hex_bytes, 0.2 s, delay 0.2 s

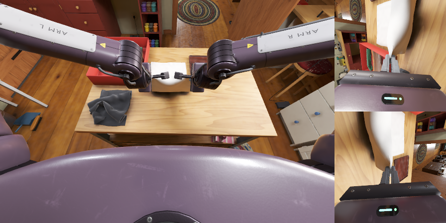R 118 436 409, -5 73 68, 0 -68 73, 5. L -86 436 411, 5 73 69, 0 69 -73, 4. Base. Head 0 63. Camera 604, 0 89 46, 100 0 0

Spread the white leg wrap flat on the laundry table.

80B685813854827800F627FF9858117A9807817F66800800800800800
